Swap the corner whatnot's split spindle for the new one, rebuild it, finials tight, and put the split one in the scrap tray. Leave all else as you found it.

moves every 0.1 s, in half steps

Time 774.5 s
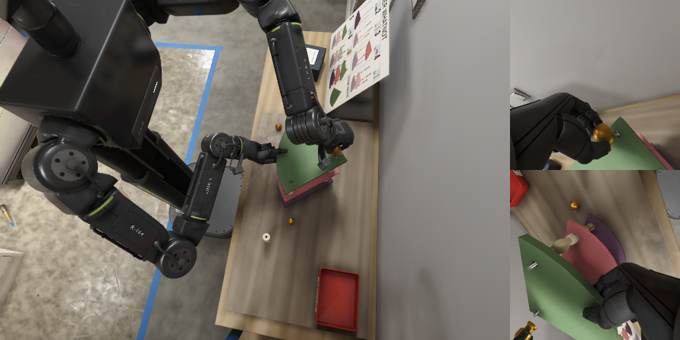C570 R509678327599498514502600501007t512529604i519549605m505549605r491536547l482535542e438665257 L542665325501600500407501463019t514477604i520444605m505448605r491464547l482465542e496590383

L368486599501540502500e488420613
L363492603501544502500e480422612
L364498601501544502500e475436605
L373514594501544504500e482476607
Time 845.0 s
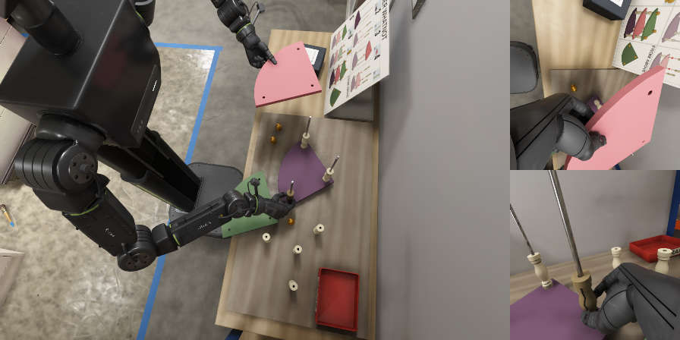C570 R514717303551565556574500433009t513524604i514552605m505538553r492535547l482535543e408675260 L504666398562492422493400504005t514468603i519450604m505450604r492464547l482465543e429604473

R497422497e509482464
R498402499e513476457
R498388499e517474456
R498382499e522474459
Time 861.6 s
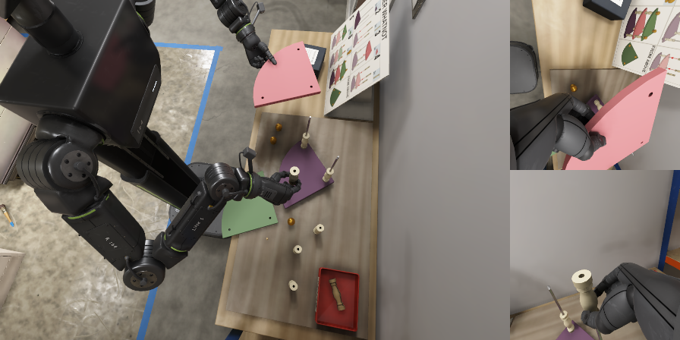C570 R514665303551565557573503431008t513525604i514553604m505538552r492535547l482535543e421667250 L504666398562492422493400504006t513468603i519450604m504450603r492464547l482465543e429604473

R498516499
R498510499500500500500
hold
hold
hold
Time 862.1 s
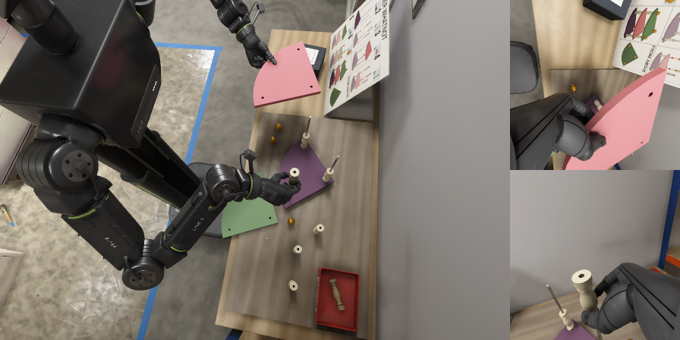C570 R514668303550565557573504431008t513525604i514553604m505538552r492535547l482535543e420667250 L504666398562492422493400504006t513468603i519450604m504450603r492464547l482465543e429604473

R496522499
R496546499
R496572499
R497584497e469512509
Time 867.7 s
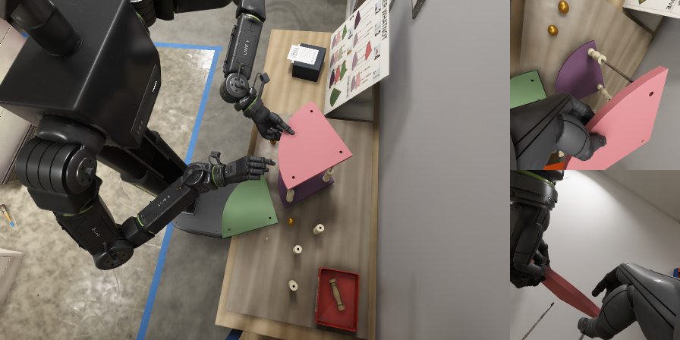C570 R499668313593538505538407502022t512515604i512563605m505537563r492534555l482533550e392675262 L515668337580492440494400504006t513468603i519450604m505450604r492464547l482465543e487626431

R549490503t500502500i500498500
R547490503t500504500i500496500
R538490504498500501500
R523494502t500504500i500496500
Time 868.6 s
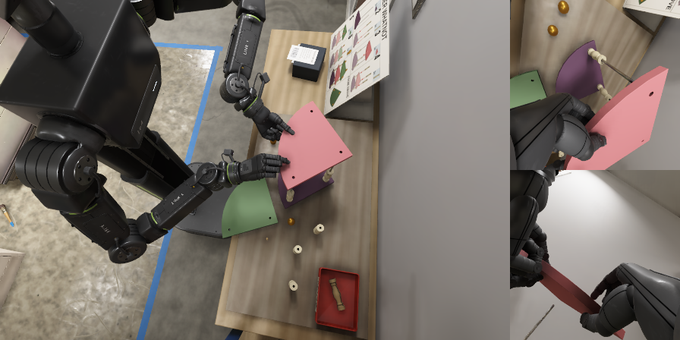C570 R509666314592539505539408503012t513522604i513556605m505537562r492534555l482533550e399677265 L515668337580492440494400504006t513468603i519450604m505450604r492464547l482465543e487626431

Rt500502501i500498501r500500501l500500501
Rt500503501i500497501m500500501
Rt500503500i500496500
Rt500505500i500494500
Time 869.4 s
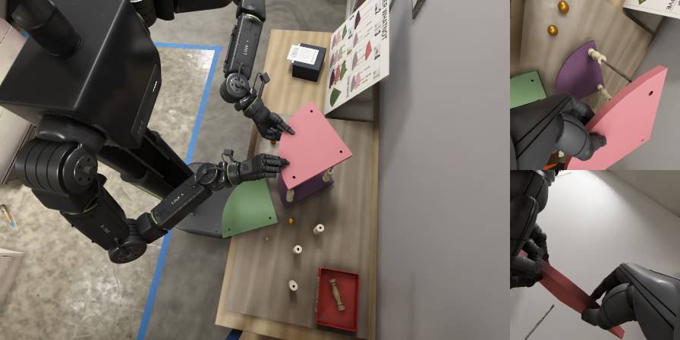C570 R509666314592539505539408503004t513527605i513550606m505536563r492534556l482533550e399677265 L515668337580492440494400504006t513468603i519450604m505450604r492464547l482465543e487626431

Rt501512496i502488495m500500497
Rr500500497l501500498
Rt501512496i502489496m500500497l501500498
Rt501512496m500500497r500500498
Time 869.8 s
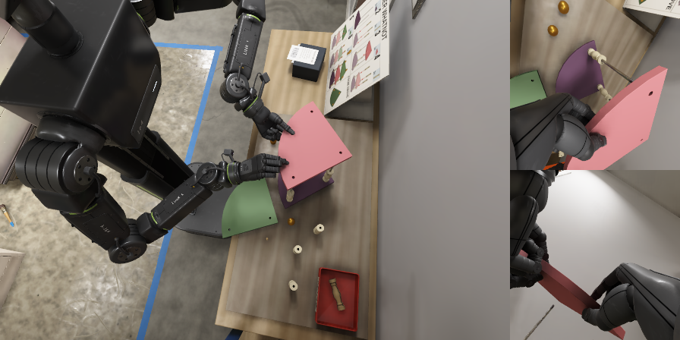C570 R509666314592539505539408503003t513528604i513549605m506537559r492534553l483533548e399677265 L515668337580492440494400504006t514469603i519450604m505450603r492464547l482465543e487626431

Rr500500498l500500498
Rm500500497r500500498l500500498
hold
Rm500500497r500500498l500500498
R498506501 L498504499499500498500
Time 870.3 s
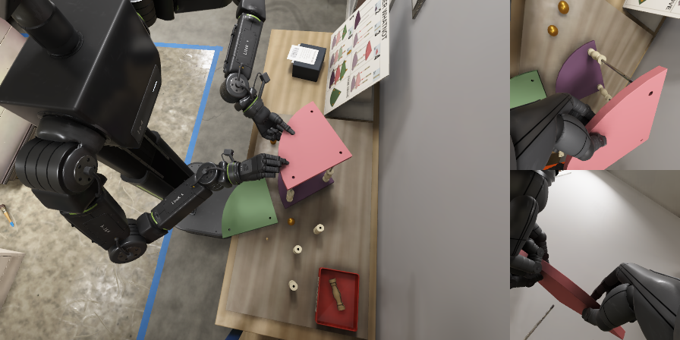C570 R509666314592539505539408503003t513528604i513549605m506537556r492534551l482533546e399677265 L515668337580492440494400504006t514469603i519450604m505450603r492464547l482465543e487626431

R498518499504500499500 L498514499503500495500t506458468
R498528499m500501498r500501498l500501499 L497522497
R497530497503500497500 L497524497503500495500
R496526499 L496524499
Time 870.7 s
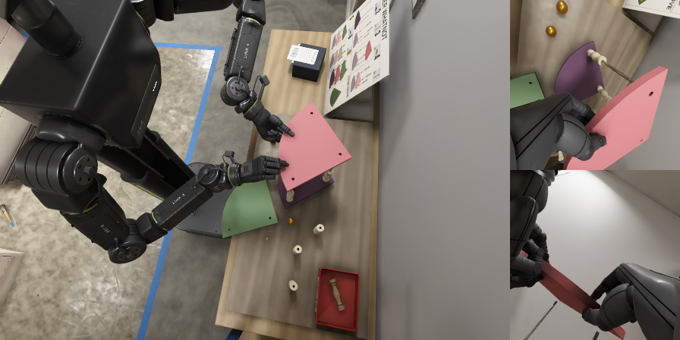C570 R509670313592538505538407502003t513528604i513549605m506538553r492534548l482534544e399677265 L515670337580492440492400503006t513469603i519450604m505450603r492464547l482465543e487628430

R496524499 L496520499501500498500
R496520501r499501499l500501499 L498518501
R498518501 L498518501
R498514501 L498514501
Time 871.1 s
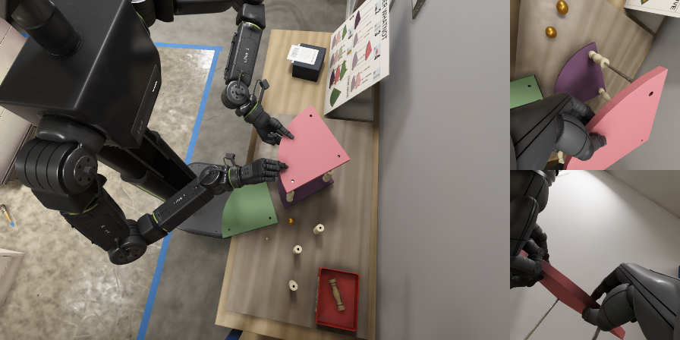C570 R508673313593537505537407502003t513528604i513549605m506538553r491535547l482535543e399677264 L515674336580492440491400502006t513469603i519450604m505450603r492464547l482465543e487630429

hold
hold
hold
hold
R498518501 L498518499
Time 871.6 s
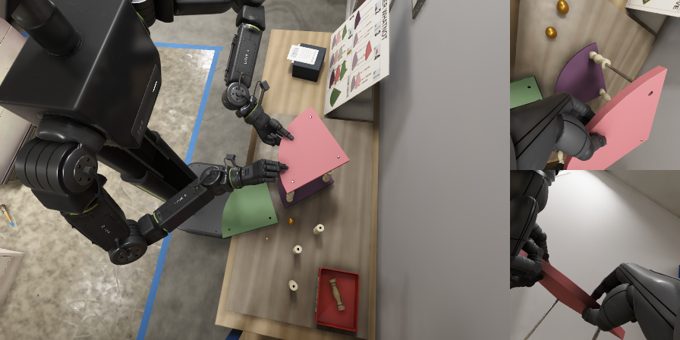C570 R508675313593537505537407502003t513528604i513549605m506538553r491535547l482535543e399677264 L515675336580492440492400502006t513469603i519450604m505450603r492464547l482465543e487630429

R498538501 L498536499
R498556501502500501500 L498556499500500500500
R498564501 L498562501e494528487
R498566501 L498564501
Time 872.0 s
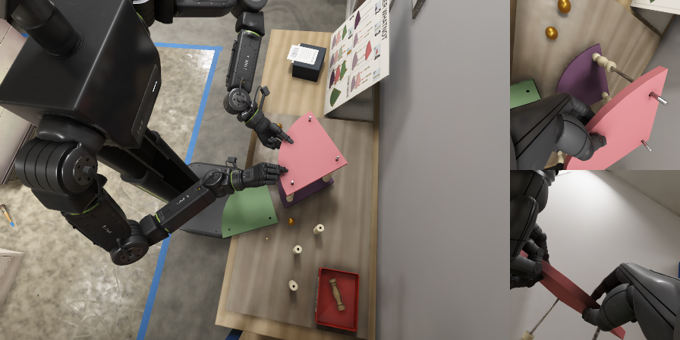C570 R509680313593537505537407501003t513528604i513549605m506538553r491535547l482535543e401677264 L515681336580492440492400502006t513469603i519450604m505450603r492464547l482465543e486634428

R498566501 L498564501500500500500
R498566501 L498566499
R496566501 L496566501
R498562501 L496562501
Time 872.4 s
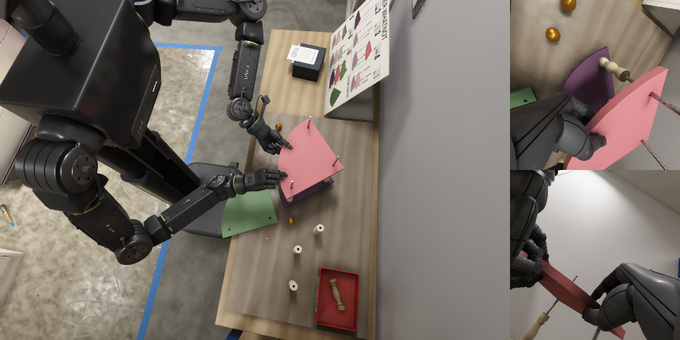C570 R509693313593537506537407500003t513528604i513549605m506538553r491535547l482535543e403677265 L515693336580492440492400502006t513469603i519450604m505450603r492464547l482465543e484639426

R498554501 L498554501
R496544501498498499500 L498544501499500496500
R496536501497498497500t501509497i501492497r500501500 L496534499498500494500t504465478i498518492m499517490
R496522501t500503499i500497499r500501500 L496522499t501487495i500506498m500506497
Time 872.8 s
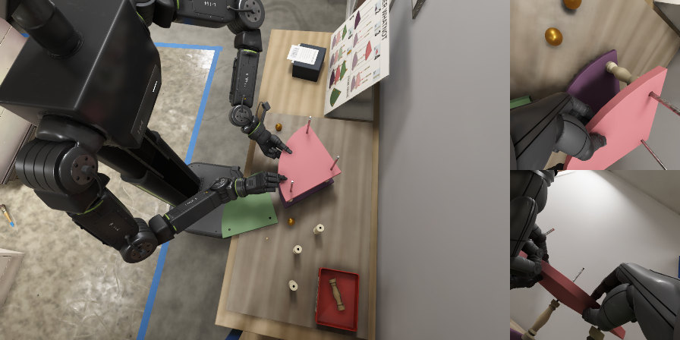C570 R508701313593536506536407501003t513528604i513549605m506538553r491535547l482535543e406678266 L515701337580491440491400502006t513469603i519450604m505450603r492464547l482465543e482644424

R498514501499500496500t500499500i500501500r500499500 L498512499t500501500i500499500m500499500
Rt500499500i500501500r500499500 Lt500501500i500499500
Rt500498500i500502500 Lt500502500i499499500m500498500
Rt500498500i500502500 L498500501i500498500m500498500
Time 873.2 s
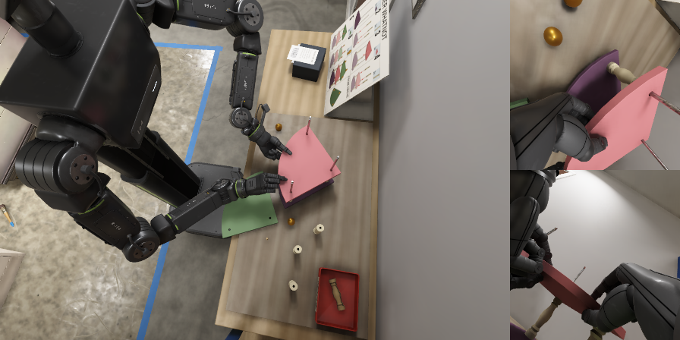C570 R508702313594535506535406502006t512526604i513552605m506538553r491535547l482535543e407678266 L515703336579490440489401503011t514471603i519448604m505448604r492464547l482465543e481646423

Rt500494500i500506500m500500501r500500501l500500501 Lt500507500i500494500m500494500r500500501l500501501
Rt500489500i500512500m500500503l501498502 Lt499513500i500486500m500488501r500502503l501502502
Rm500499505r500499505l500498505 Lt499512501i501488501m500490501r500501505l500501504
Rm500500505r500499504l500499503 Li501494501m500494501r500501503l500501503
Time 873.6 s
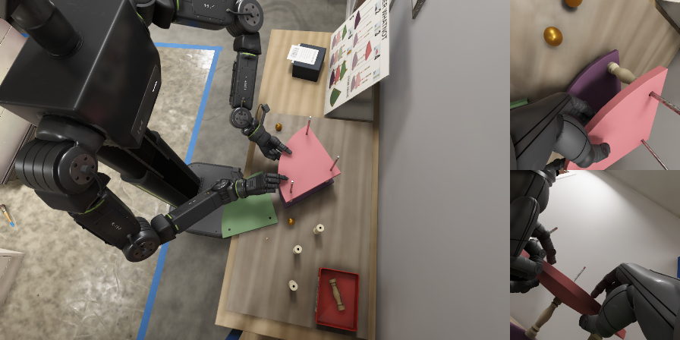C570 R509703313593535506535406502020t512517604i513562605m506537556r491535549l482533545e407678266 L515703336579490440489401503031t513481604i519437605m505438605r492466550l482467545e481646423

Rm500500505l500500502 Li501500501r500500502
R496498499m500500504r500500502l501500501 L496498501r500500502l500500503
R475498499t500498500i499502500m500499504l501500501 L484500511
R449498496501500502500r500500502l500500501 L467502524
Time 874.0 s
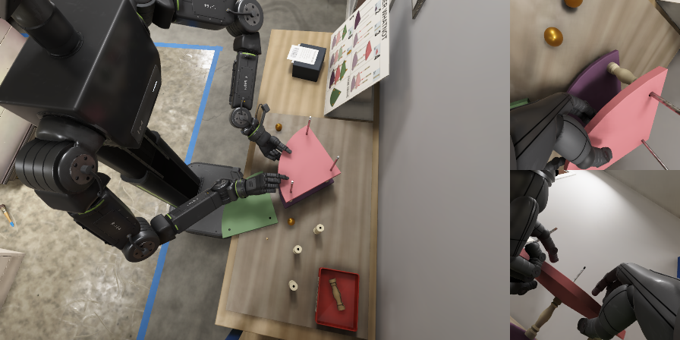C570 R508702313593535506535406502024t512514604i513564605m506537561r492534553l482533548e407678266 L515703337579490440490401503036t512485604i520436606m505437605r492466553l482467548e481646424

R429500470510502507500r500500502l500500501 L450506537r500500502l500500501
R422502439526506518500i500501500l500500501 L438506545l500500501
R425504394544508529500r500500502l500500501 L443504541
R432506361558512538500l500500501 L455504531r500500501e484502523
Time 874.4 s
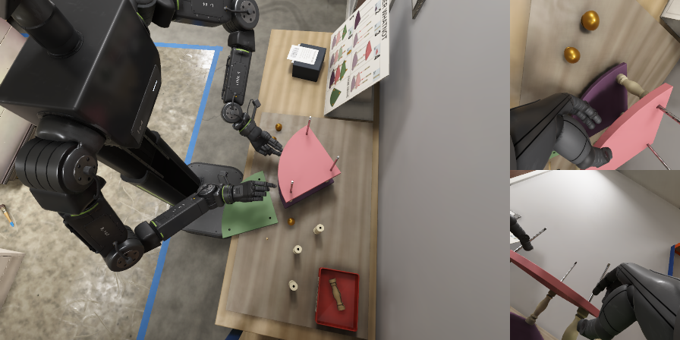C570 R497703305590542508543410491026t512513604i512566605m506536562r492534555l482533549e396674259 L506704343579490440490401503035t512485604i520437606m505437605r492466555l482467549e477647429

R443508342566514544500 L472502518
R458512335571516546500l501500501
R485520344574516548500
R516528356574516548500
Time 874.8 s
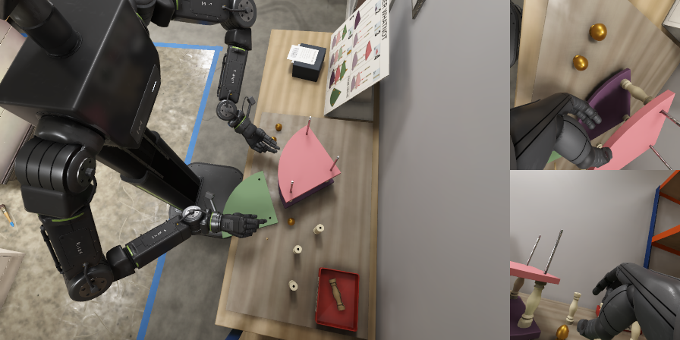C570 R489706281578558521561433457026t512513604i512566605m506536563r492534556l482533550e387661243 L503704345579490440489401503035t512485604i520437606m505437605r492466555l482467550e476647431

R556538374574516548500
R591546389572516548500
R607546408566514544500
R607540424557512540500
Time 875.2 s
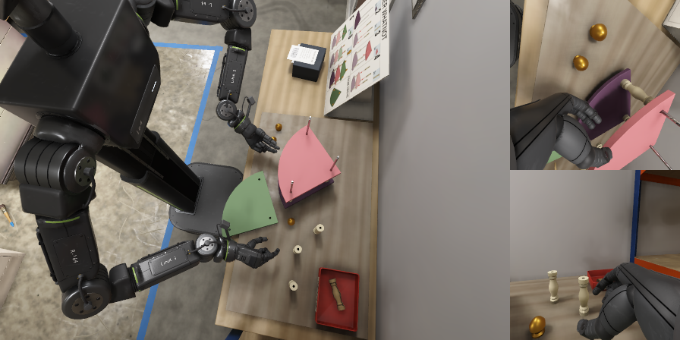C570 R500714262564565540569473433026t512513604i512566605m506536563r492534556l482533550e395657236 L503704345579490440490401503035t512485604i520437606m505437605r492466555l482467550e476647431

R586530445544510529500
R562520462531508522500
R535510478518506514500
L497498503
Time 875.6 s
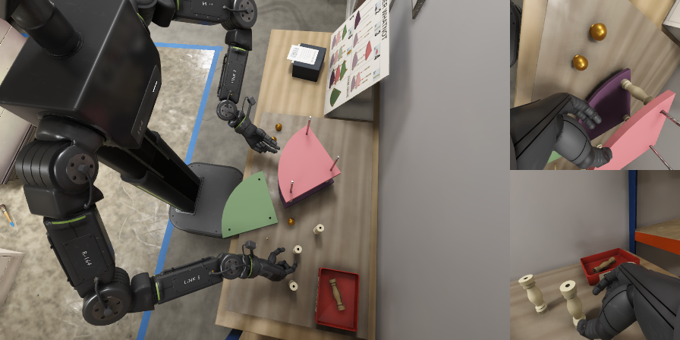C570 R512718255557564552568498427026t512513604i512566605m506536563r492534556l482533550e407655234 L503704345579490440490401503035t512485604i520437606m505437605r492466555l482467550e476647431

hold
R500498500500500500500
hold
hold
hold
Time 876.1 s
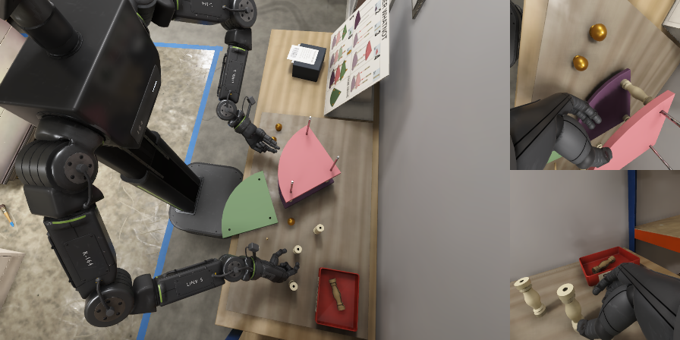C570 R513718255556564552568500427026t512513604i512566605m506536563r492534556l482533550e409655234 L503704345579490440489401503035t512485604i520437606m505437605r492466555l482467550e476647431

hold
hold
R497500503
R497500505
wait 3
R507508510t500502500i500498500
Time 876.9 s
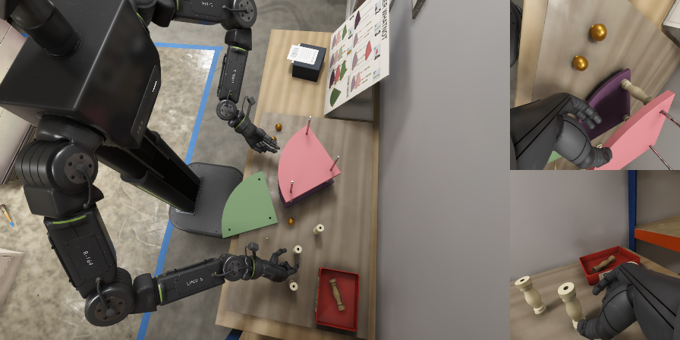C570 R513718255556564552568500427026t512513604i512566605m506536563r492534556l482533550e409655234 L503704345579490440490401503035t512485604i520437606m505437605r492466555l482467550e476647431

R516518518
R524526525t501507499i501493499m500500499r500500498l500500499
R524526525t500504500i500495500m499500500r500500499l500500501
R521524521t500504500i500495500l500500501
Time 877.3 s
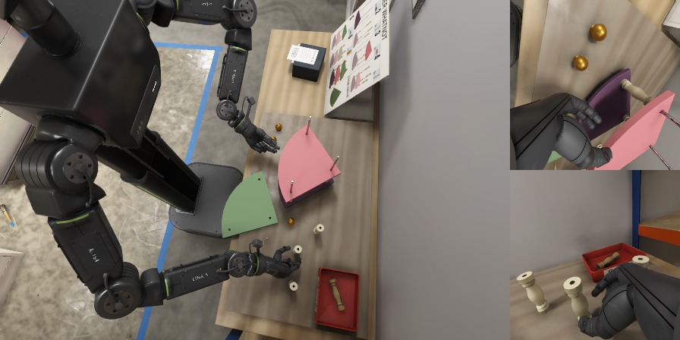C570 R516722258556564552568500427018t513518604i513561605m505536562r492534555l482533550e412659237 L503704345579490440490401503035t512485604i520437606m505437605r492466555l482467550e476647431

R516520518t500502501i500496501r500500501l500500501
R510512514t500503500i500496500
Rt500503500
Ri500496499l500500499
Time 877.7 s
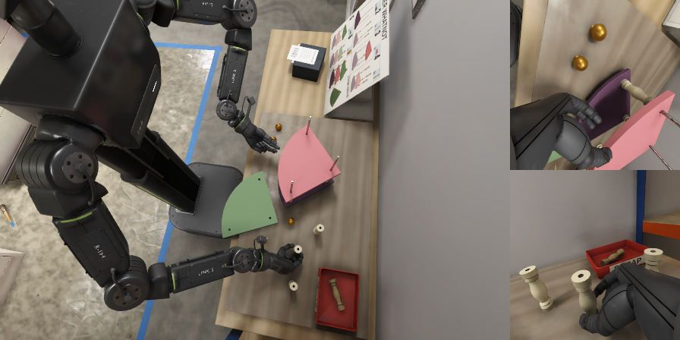C570 R518725260556564552568500427014t513520604i513557605m505536562r492534556l482533551e414661240 L503704345579490440490401503035t512485604i520437606m505437605r492466555l482467550e476647431

Rt501507499i501492498m501500498r500500498l500500498
Rt500503500i500495500m501500500r500500499l500500499
Rt500503500r500500501
Ri500499500r500500501
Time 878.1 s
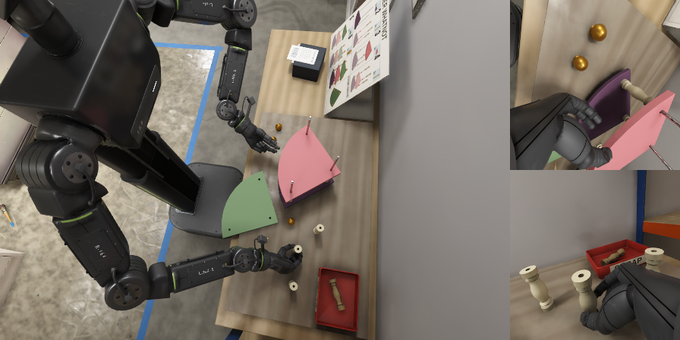C570 R518725260556564552568500427010t513523604i513554605m506536562r492534555l482533549e414661241 L503704345579490440490401503035t512485604i520437606m505437605r492466555l482467550e476647431

Rt500507498i501494498m500500499r500500499l501500499
Rt501511497i502490496m500500497r500500497l501500498
hold
Rt501511497i501489497m500500497r500500498l501500498
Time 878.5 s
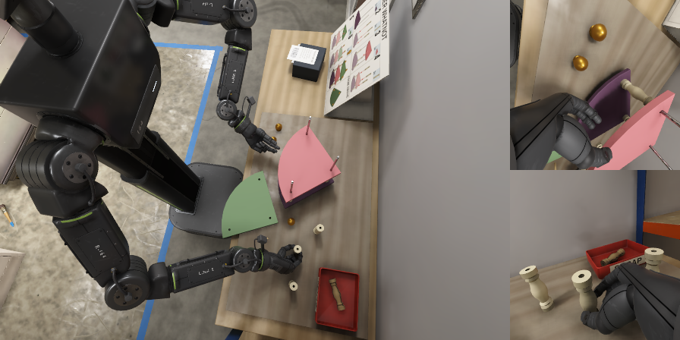C570 R518725260556564552568500427008t513524604i514553605m506536560r492534553l482533548e414661241 L503704345579490440490401503035t512485604i520437606m505437605r492466555l482467550e476647431

Rm500500497r500500498l500500498
Rr500500498
Rm500500497r500500498l500500498
hold
Rm500500497r500500498l500501498
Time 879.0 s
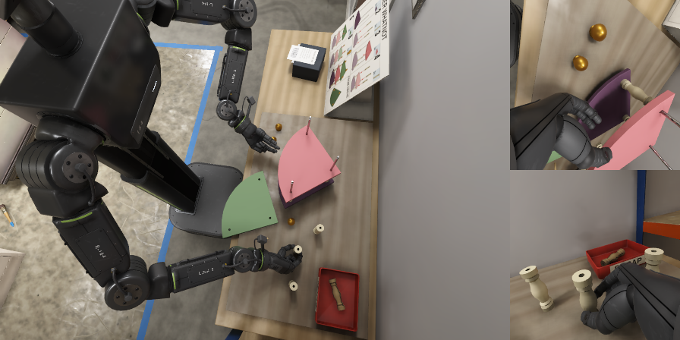C570 R518725260556564552568500427008t513524604i513552605m506536555r492533550l482533545e414661241 L503704345579490440490401503035t512485604i520437606m505437605r492466555l482467550e476647431

hold
hold
R498498501m500501499r500501498l500501499
hold
R499498498
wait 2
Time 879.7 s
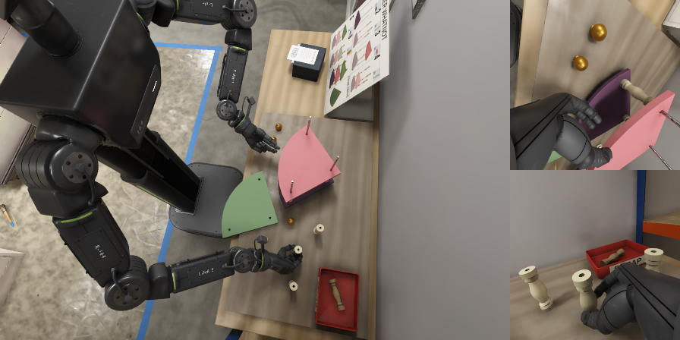C570 R519725260556564552568500427008t513524604i513552605m506537553r492534548l482535543e414661240 L503704345579490440490401503035t512485604i520437606m505437605r492466555l482467550e476647431

Rr500501499
hold
R499488502e507486488
R499468504e507474473
R502436520500498500500
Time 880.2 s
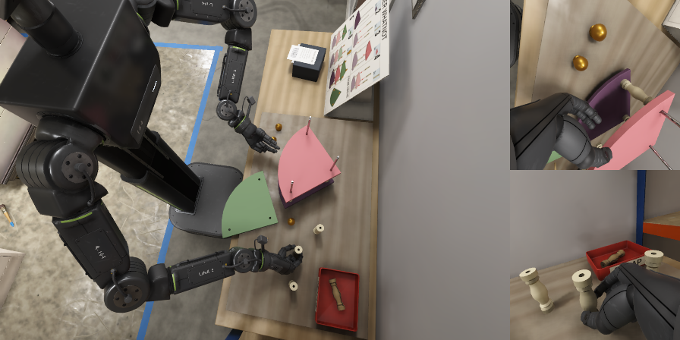C570 R519723260556564552568500427008t513524604i513552605m506537553r492535547l482535543e414660239 L503704345579490440489401503035t512485604i520437606m505437605r492466555l482467550e476647431

R505406546500494500500
R506380573500490500500
R510364593500486500500
R510356601500484500500e539442468
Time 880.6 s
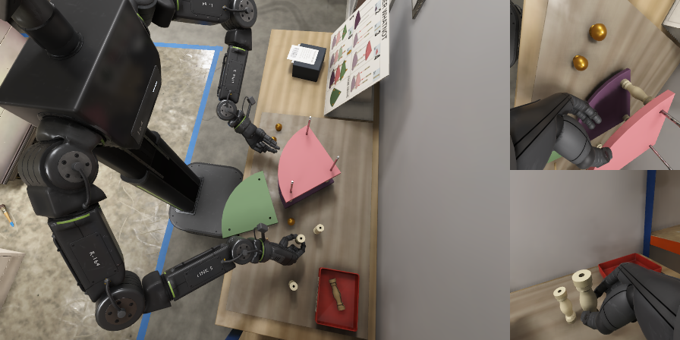C570 R520709267555564553570500428008t513524604i513552605m506537553r492535547l482535543e417651232 L503704345579490440489401503035t512485604i520437606m505437605r492466555l482467550e476647431

R511352607500484500500e545446477
R511350607500484500500
R511348607500484500500
R512354609500484500500
